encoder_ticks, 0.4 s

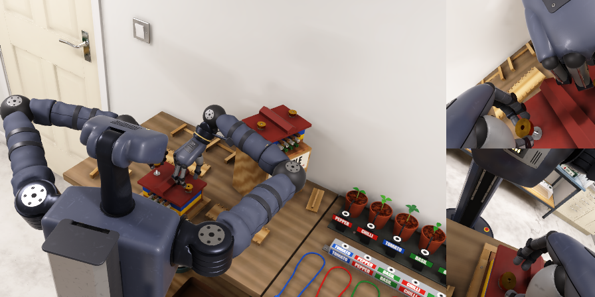R joints 94 28 -84 91 130 -92 -80, 430 -53 140, 0 0 -100, -83 55 0, 36, tips 15 21 124, 24 72 125, 6 72 125, -10 40 66, -22 39 60. L joints 111 43 -101 126 70 -66 69, 473 76 139, 1 -3 -100, -93 36 -2, 19, tips 15 -30 124, 24 -65 126, 6 -64 125, -10 -43 56, -22 -42 51. Torso joints 619. Base. Camera -672 -394 1153, 78 17 -61, 26 -96 7
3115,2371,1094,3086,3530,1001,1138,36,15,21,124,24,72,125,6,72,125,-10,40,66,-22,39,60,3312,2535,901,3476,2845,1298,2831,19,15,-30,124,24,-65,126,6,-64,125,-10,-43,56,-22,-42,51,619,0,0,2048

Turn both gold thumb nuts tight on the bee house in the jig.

3115,2372,1094,3086,3530,1001,1138,36,15,21,124,24,72,125,6,73,126,-10,40,66,-21,40,59,3299,2534,894,3478,2825,1302,2839,4,17,-44,121,23,-56,124,6,-57,122,-10,-43,56,-21,-41,52,619,0,0,2048
